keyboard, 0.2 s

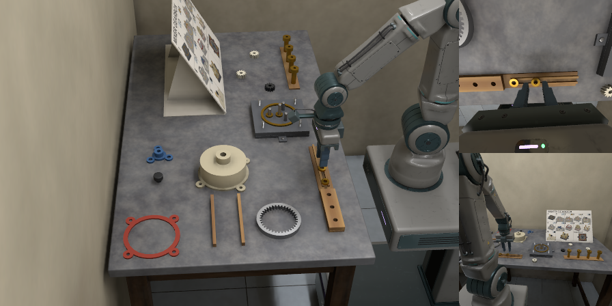R 247 1107 1251, 0 100 0, -11 0 99, 27. Base. Camera 1161, 0 66 75, 100 0 0

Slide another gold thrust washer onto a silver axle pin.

> f2
